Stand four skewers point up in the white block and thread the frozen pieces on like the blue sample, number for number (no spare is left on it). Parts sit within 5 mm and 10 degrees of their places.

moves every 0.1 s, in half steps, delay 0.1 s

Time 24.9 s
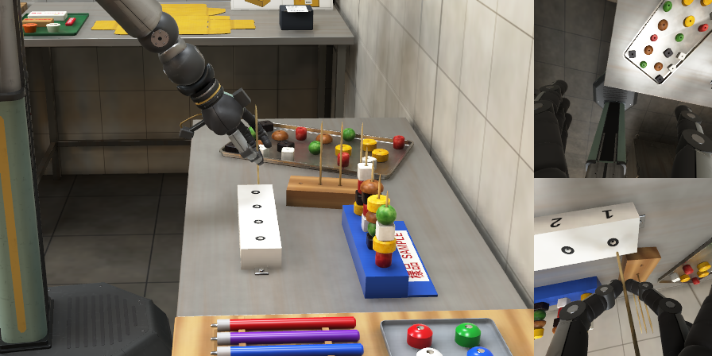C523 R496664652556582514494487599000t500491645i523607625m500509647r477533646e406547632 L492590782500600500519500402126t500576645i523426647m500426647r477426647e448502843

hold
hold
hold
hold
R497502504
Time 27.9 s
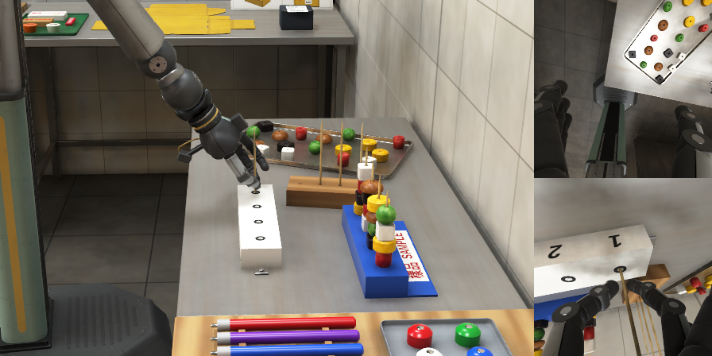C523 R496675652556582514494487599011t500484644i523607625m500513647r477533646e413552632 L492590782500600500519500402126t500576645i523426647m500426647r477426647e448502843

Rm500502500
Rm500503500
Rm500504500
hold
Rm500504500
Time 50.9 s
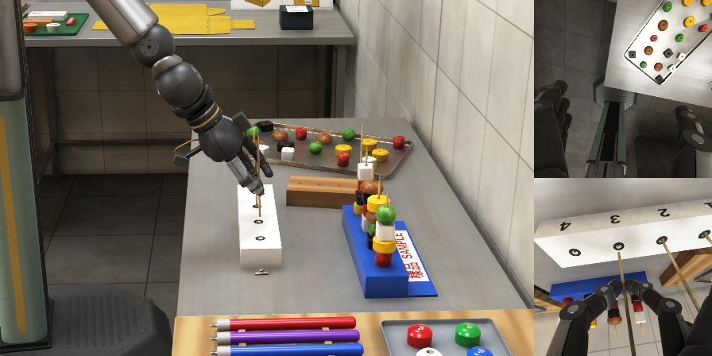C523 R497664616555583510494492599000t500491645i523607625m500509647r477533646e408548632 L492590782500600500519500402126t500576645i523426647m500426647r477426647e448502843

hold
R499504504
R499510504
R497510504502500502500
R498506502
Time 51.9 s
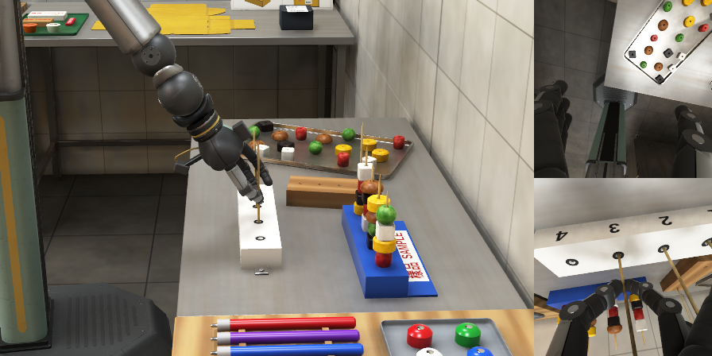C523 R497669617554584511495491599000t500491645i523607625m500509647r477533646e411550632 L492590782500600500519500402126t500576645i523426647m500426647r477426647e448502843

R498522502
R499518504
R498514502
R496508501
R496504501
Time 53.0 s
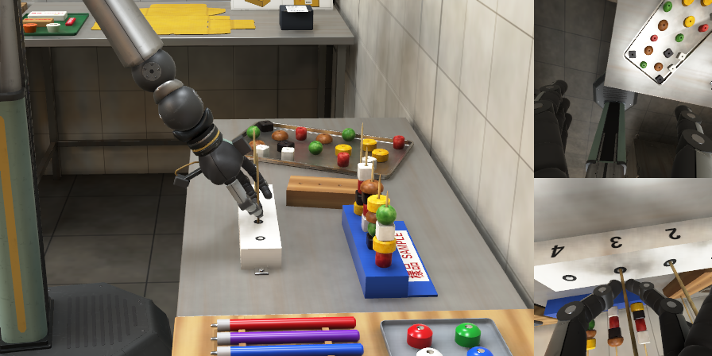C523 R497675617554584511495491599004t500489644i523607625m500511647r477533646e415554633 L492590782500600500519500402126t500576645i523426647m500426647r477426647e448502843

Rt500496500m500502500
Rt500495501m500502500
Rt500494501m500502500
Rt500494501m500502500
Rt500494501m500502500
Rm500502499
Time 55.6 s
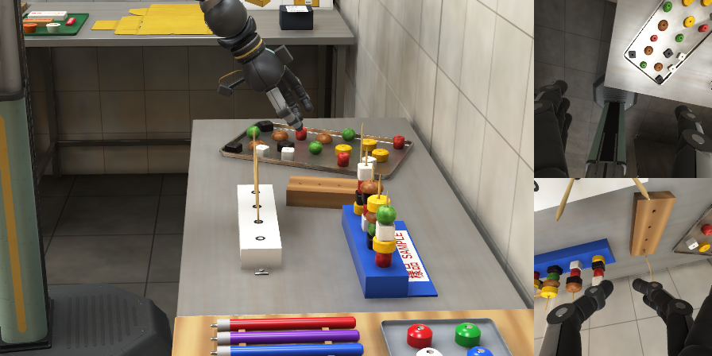C523 R518642645554584505505490599023t500479645i523607625m500519647r477533646e412547632 L492590782500600500519500402126t500576645i523426647m500426647r477426647e448502843

R567558556500506500500
R559562556
R555564554500502498500e574548532
R547558541
R537544525498502498500
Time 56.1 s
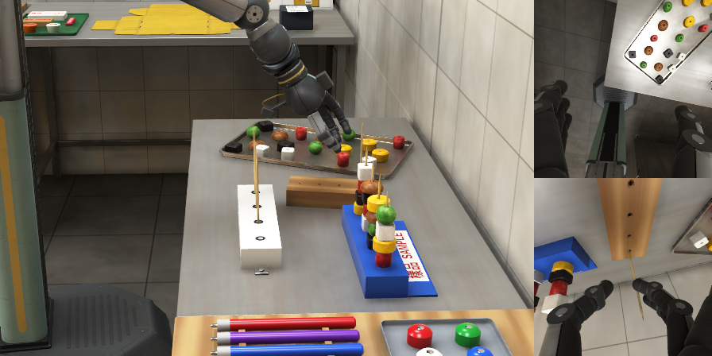C523 R538661661554584504509490599023t500479645i523607625m500519647r477533646e437563641 L492590782500600500519500402126t500576645i523426647m500426647r477426647e448502843

R516524512
hold
R496496501
hold
R500502502
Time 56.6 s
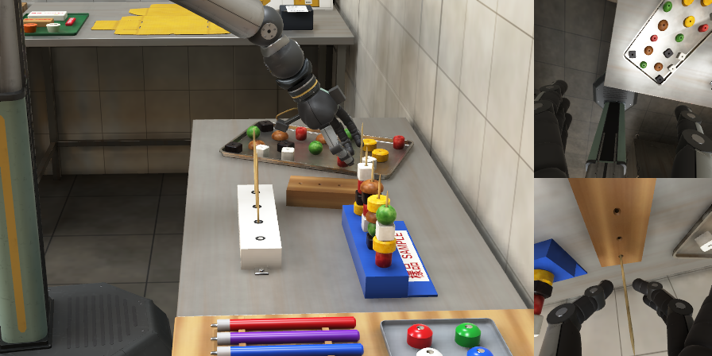C523 R542665663555584503510490599023t500479645i523607625m500519647r477533646e440565642 L492590782500600500519500402126t500576645i523426647m500426647r477426647e448502843

R512520502
R522538501
R524542503
R520532503
R508516501
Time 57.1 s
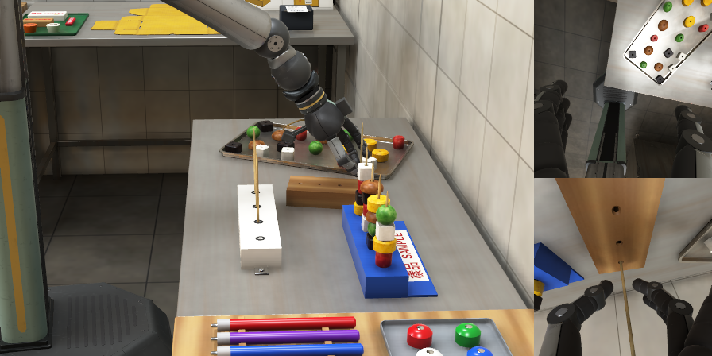C523 R546672663555584503510490599023t500479645i523607625m500519647r477533646e444570646 L492590782500600500519500402126t500576645i523426647m500426647r477426647e448502843

R500502502
R496496501500500500500
R498496502
hold
Rt500504501m500498501
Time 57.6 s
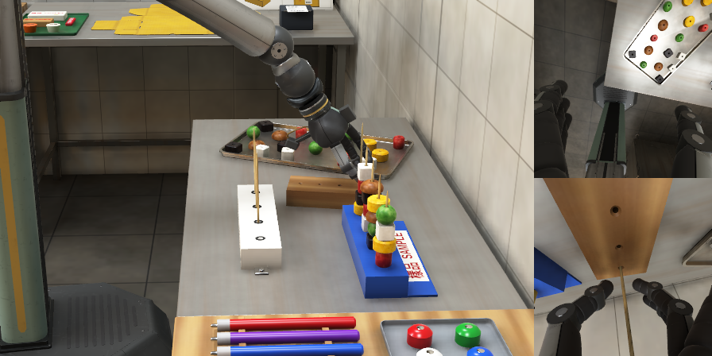C523 R548675663555584503510490599023t500479645i523607625m500519647r477533646e446572648 L492590782500600500519500402126t500576645i523426647m500426647r477426647e448502843

Rt500503501
Rt500503501
Rt500505500m500498500
Rt500505499m500497500
Rt500506499
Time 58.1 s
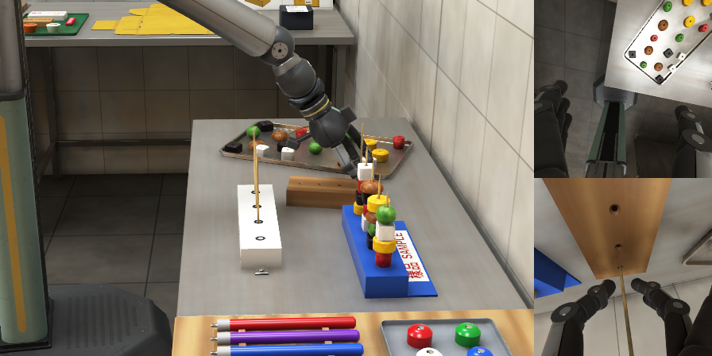C523 R548675663555584503510490599018t500482646i523607625m500518648r477533646e446572648 L492590782500600500519500402126t500576645i523426647m500426647r477426647e448502843

Rt500506499m500497500
Rt500505499m500497500
Rm500497500
Rt500502500m500496500
Rm500496499
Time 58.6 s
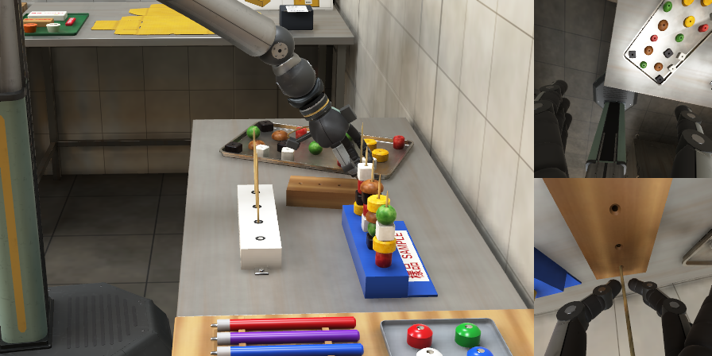C523 R548675663555584503510490599007t500489645i523607625m500514648r477533646e446572648 L492590782500600500519500402126t500576645i523426647m500426647r477426647e448502843

Rm500496499
Rm500496499
hold
Rt500501500
Rm500497499
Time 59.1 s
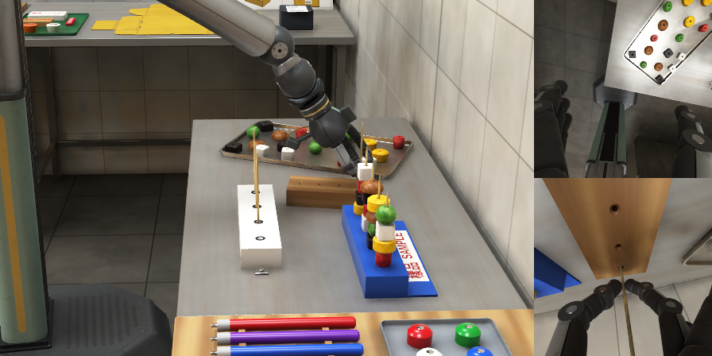C523 R548675663555584503510490599002t500490645i523607625m500509647r477533646e446572648 L492590782500600500519500402126t500576645i523426647m500426647r477426647e448502843

R498492502t500502499m500496498
R498484500t500503499m500495498
R498476500
R496470499t500504498
R496468501
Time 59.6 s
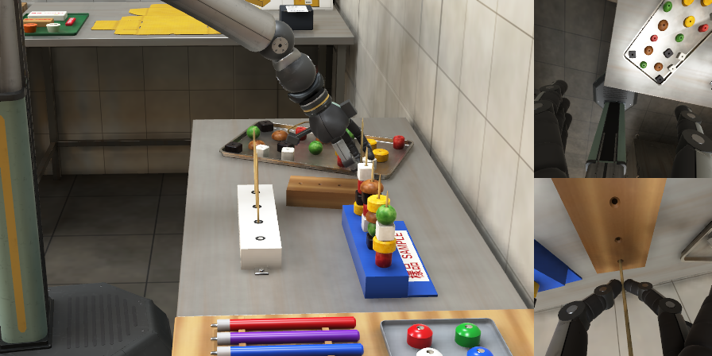C523 R548672663555584503510490599001t500490645i523607625m500508647r477533646e445571647 L492590782500600500519500402126t500576645i523426647m500426647r477426647e448502843

R498466502
R498468502
R498474502
R498484502
hold
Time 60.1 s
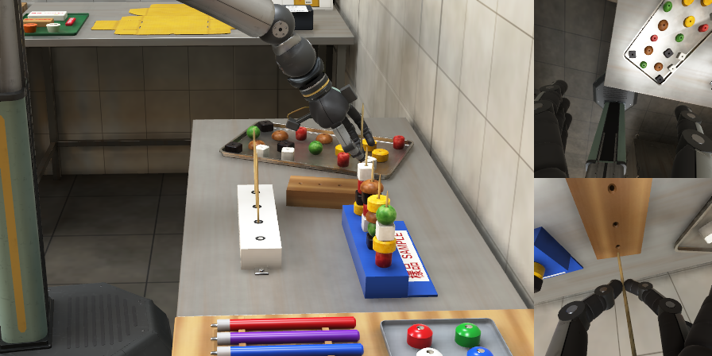C523 R548664663555584503510490599000t500491645i523607625m500509647r477533646e443567645 L492590782500600500519500402126t500576645i523426647m500426647r477426647e448502843

R498496502
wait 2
R489488492
R481474479
R465464461500498500500
R453462445
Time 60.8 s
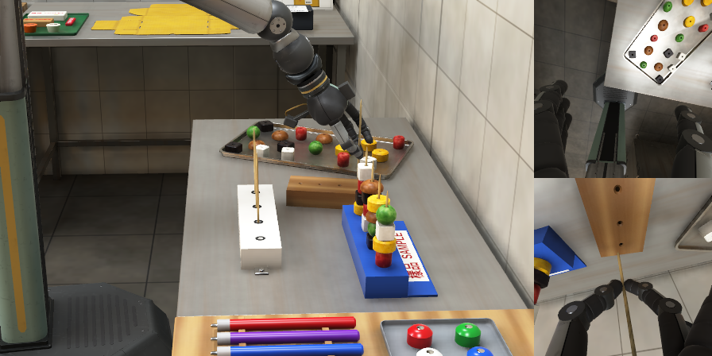C523 R545661660555584503510490599000t500491645i523607625m500509647r477533646e439564642 L492590782500600500519500402126t500576645i523426647m500426647r477426647e448502843

R443460432500496500500
R439460429
R437460427500496500500
R439460427500494500500
R439460427500494500500
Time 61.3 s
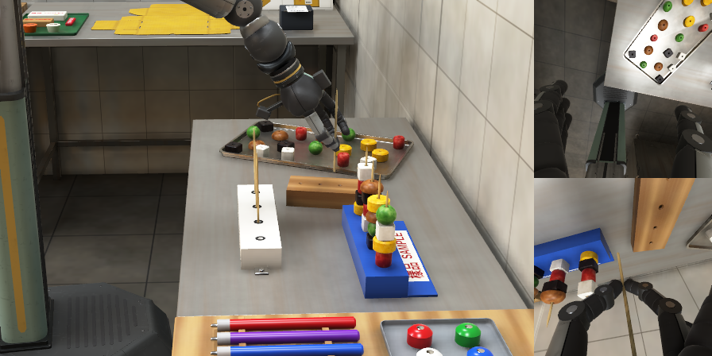C523 R532652642554584505507490599000t500491645i523607625m500509647r477533646e425556635 L492590782500600500519500402126t500576645i523426647m500426647r477426647e448502843

R439460427500494498500
R439462427500494498500
R436468425500494500500
R436474425500494500500
R436480423500496500500e466488497
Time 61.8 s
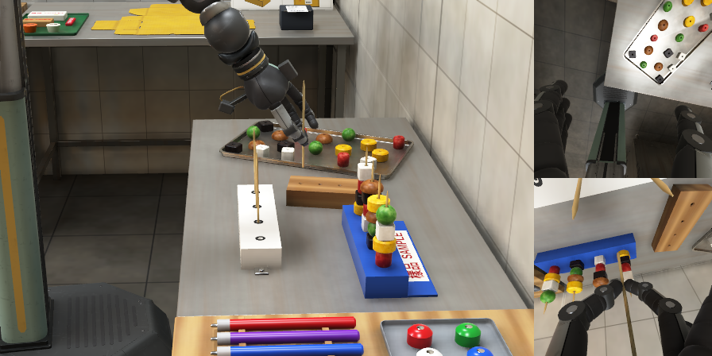C523 R514641620555583508501490599000t500491645i523607625m500509647r477533646e408544632 L492590782500600500519500402126t500576645i523426647m500426647r477426647e448502843

R438492425500496500500
R441506429500496500500
R451528443498496500500
R465546461498496500500
R482568481500496500500
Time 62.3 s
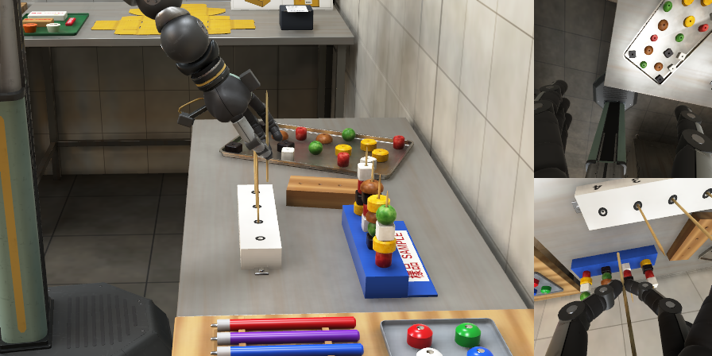C523 R500643602554583510497490599000t500491645i523607625m500509647r477533646e403543632 L492590782500600500519500402126t500576645i523426647m500426647r477426647e448502843

R493582495
R498576502500498500500
R498560502
R496532501
R495508503
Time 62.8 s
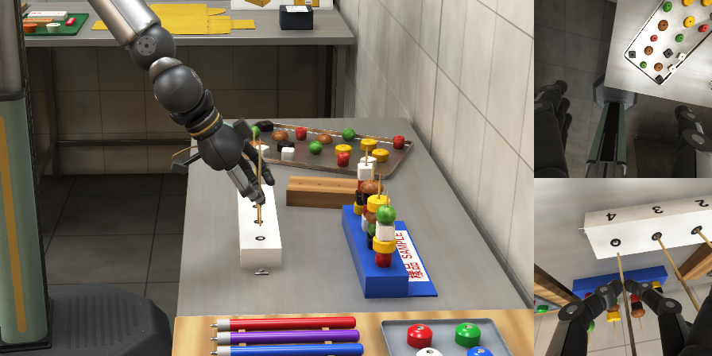C523 R498662599554584512494489599000t500491645i523607625m500509647r477533646e413552632 L492590782500600500519500402126t500576645i523426647m500426647r477426647e448502843

hold
hold
R500502502
R502508502
R500510502
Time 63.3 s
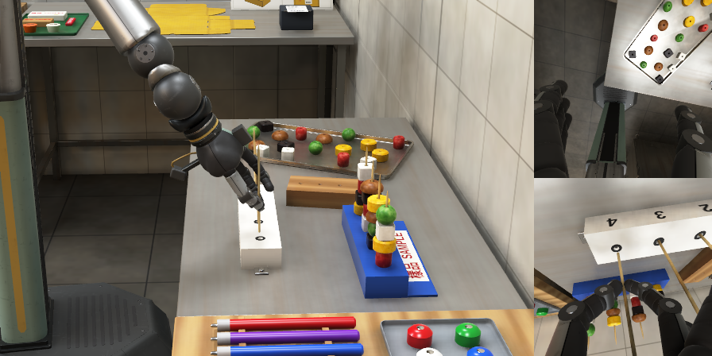C523 R498664599554583512495490599000t500491645i523607625m500509647r477533646e414552633 L492590782500600500519500402126t500576645i523426647m500426647r477426647e448502843

R498508502
R496506501
R496508501
R498512502
R499516504
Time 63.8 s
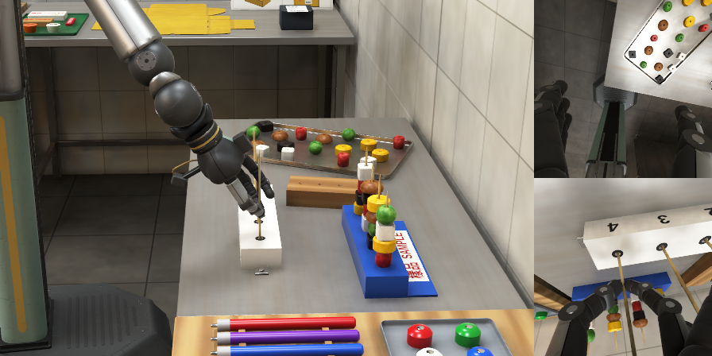C523 R498667599554583512495490599000t500491645i523607625m500509647r477533646e416554633 L492590782500600500519500402126t500576645i523426647m500426647r477426647e448502843

R499520504
R498520502
R498518502
R498514502
R497508504
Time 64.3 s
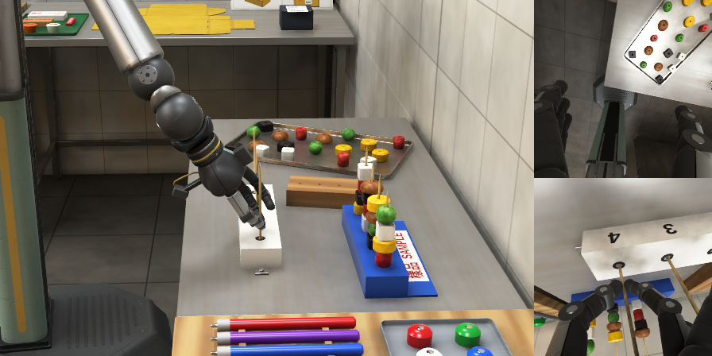C523 R498673599554583512495490599000t500491644i523607625m500509647r477533646e420558634 L492590782500600500519500402126t500576645i523426647m500426647r477426647e448502843

R496502501
hold
hold
Rt500497499m500502500
hold
Rt500497499m500502500
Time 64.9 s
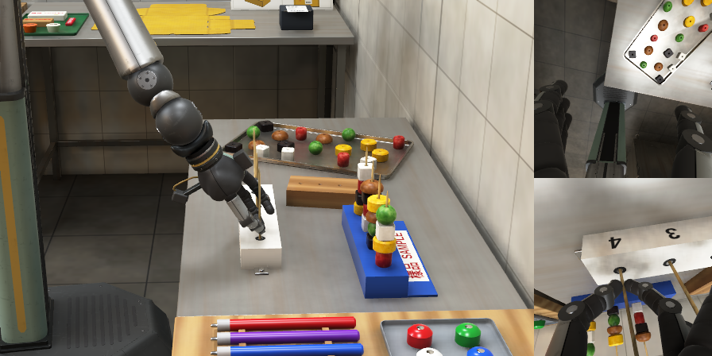C523 R498675599554583512495490599002t500490644i523607625m500509647r477533646e421559635 L492590782500600500519500402126t500576645i523426647m500426647r477426647e448502843

Rt500496499m500502499
Rt500496500m500502500
Rt500495501m500502500
Rt500494501m500502500
Rt500494501m500502500
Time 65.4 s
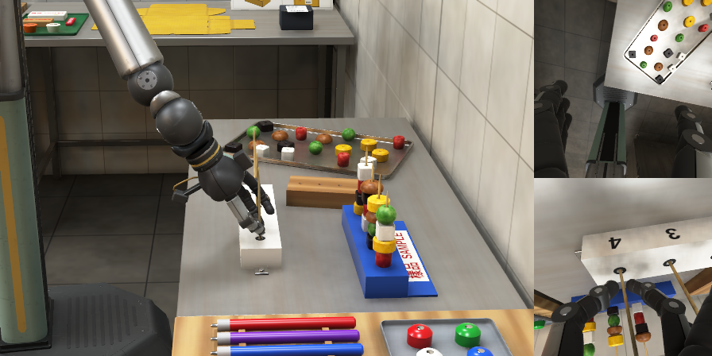C523 R498675599554583512495490599009t500485644i523607625m500512646r477533646e421559635 L492590782500600500519500402126t500576645i523426647m500426647r477426647e448502843

Rt500494501m500502500
Rt500494501m500502500
Rt500494500m500502499
Rt500494500m500502499
R496494501t500491500i500497503m500511500
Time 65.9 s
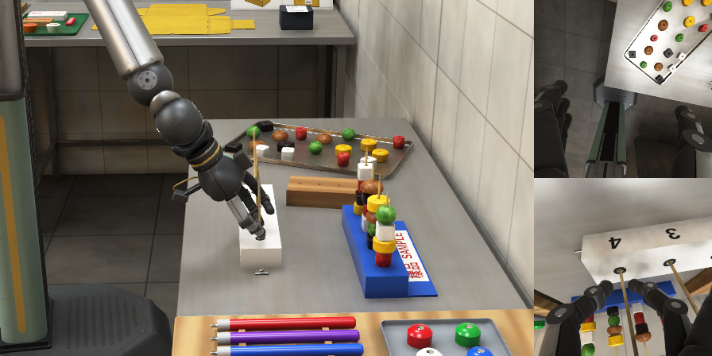C523 R498675599554583512495490599019t500478645i523607625m500514646r477533646e421559635 L492590782500600500519500402126t500576645i523426647m500426647r477426647e448502843

R484474500m500512501
R472450496m500513501
R468422496
R472404498
R484396502e432450495
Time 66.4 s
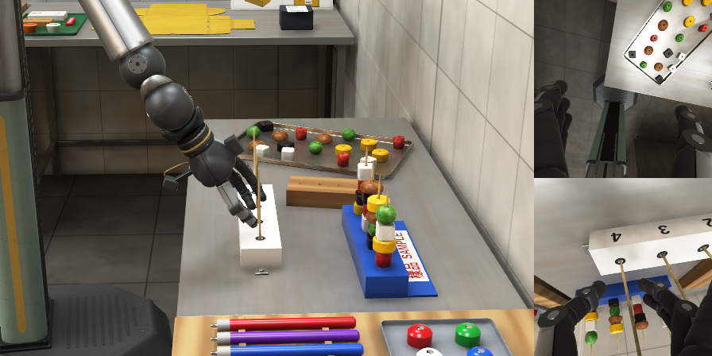C523 R493663598554583511495490599041t500469645i523604628m500528647r477533646e409548632 L492590782500600500519500402126t500576645i523426647m500426647r477426647e448502843

R492402511498500500500
R497416534
R496434558
R495458582500498500500
R492478600
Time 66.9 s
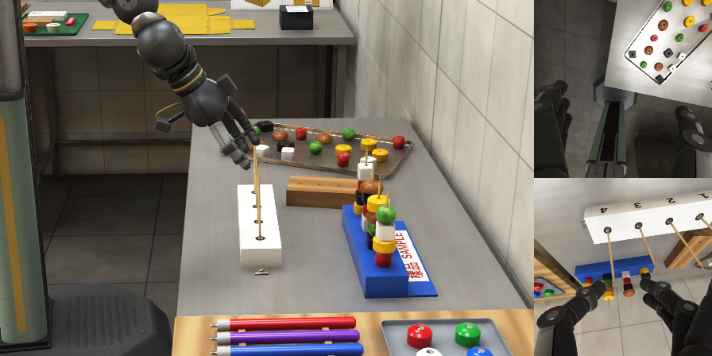C523 R492642605554583510495491599042t500469645i523604628m500529647r477533646e396538632 L492590782500600500519500402126t500576645i523426647m500426647r477426647e448502843

R491490608
R493496610498500500500
R493498608
R493498610e490502501
R495498608498498500500
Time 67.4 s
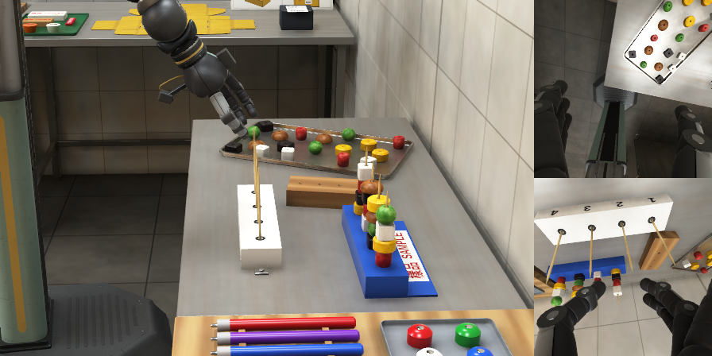C523 R490639636554584509495493600042t500469645i523604628m500529647r477533646e389534634 L492590782500600500519500402126t500576645i523426647m500426647r477426647e448502843

R497498609
R503498609
R511498609498500500500
R522500606
R530498605
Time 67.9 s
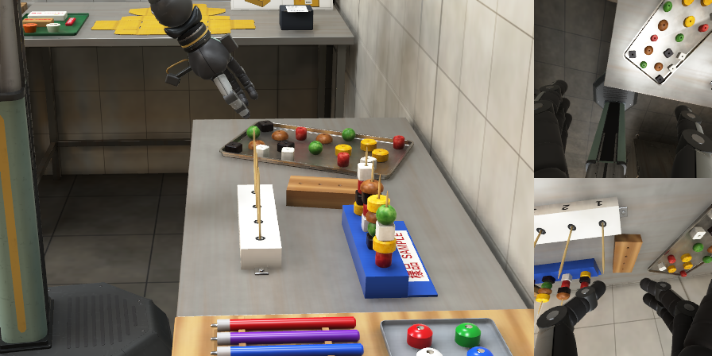C523 R491639665554584508494495600042t500469645i523604628m500529647r477533646e397538632 L492590782500600500519500402126t500576645i523426647m500426647r477426647e448502843

R535498600498500500500
R539498600
R541498600498498502500
R542498603
R543498601498500500500
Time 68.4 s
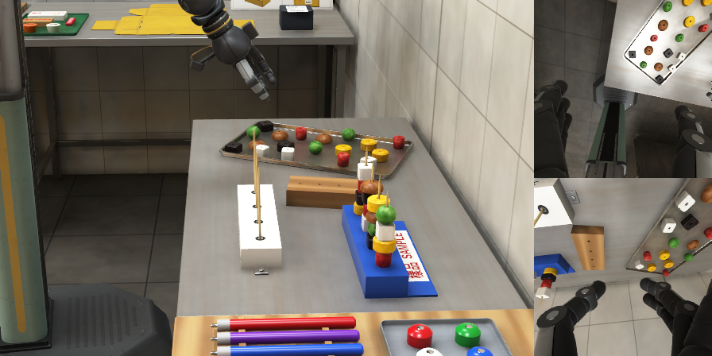C523 R501640689554584507493496600042t500469645i523604628m500529647r477533646e415549633 L492590782500600500519500402126t500576645i523426647m500426647r477426647e448502843

R541500598e611554541
R539506600498500500500e613552556
R537514600
R529530597498500502500
R525542594
